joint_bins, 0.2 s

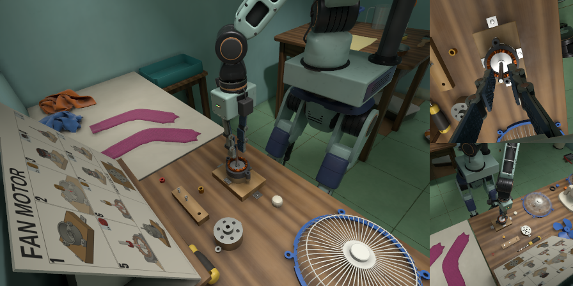R joints -43 39 -52 122 50 42 50, 435 -1 896, 1 1 -100, -100 5 -1, 24. Torso joints 380. Base. Camera 789 385 1338, -46 -63 -63, -76 65 -10

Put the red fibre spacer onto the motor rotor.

120 120 118 127 117 135 136 45 128 128 128 128
